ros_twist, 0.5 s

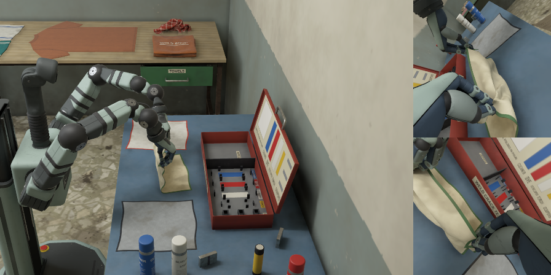R 509 -107 121, -26 -2 -97, 96 13 -26, 0, tips 12 38 104, 19 46 107, 4 34 103, -11 38 102. L 501 58 102, 0 -1 -100, -31 95 -1, 0, tips 12 -29 105, 18 -40 105, 3 -41 107, -11 -38 102. Base. Camera 528 -1606 1132, 8 85 -52, 100 -8 3

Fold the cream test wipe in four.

right_twist: {linear: {x: -0.071, y: 0.006, z: -0.005}, angular: {x: 0.00, y: 0.00, z: 0.00}}
right_gripper: {position: 0.000}
right_thumb: {thumb_x: 0.000, thumb_y: 0.000, thumb_z: 0.000}
right_index: {index_x: 0.000, index_y: 0.000, index_z: 0.000}
right_middle: {middle_x: 0.000, middle_y: 0.000, middle_z: 0.000}
right_ring: {ring_x: 0.000, ring_y: 0.000, ring_z: 0.000}
left_twist: {linear: {x: -0.076, y: 0.010, z: -0.004}, angular: {x: 0.00, y: -0.01, z: 0.05}}
left_gripper: {position: 0.000}
left_thumb: {thumb_x: 0.000, thumb_y: 0.000, thumb_z: 0.000}
left_index: {index_x: 0.000, index_y: 0.000, index_z: 0.000}
left_middle: {middle_x: 0.000, middle_y: 0.000, middle_z: 0.000}
left_ring: {ring_x: 0.000, ring_y: 0.000, ring_z: 0.000}
cmd_vel: {linear: {x: 0.000, y: 0.000}, angular: {z: 0.000}}
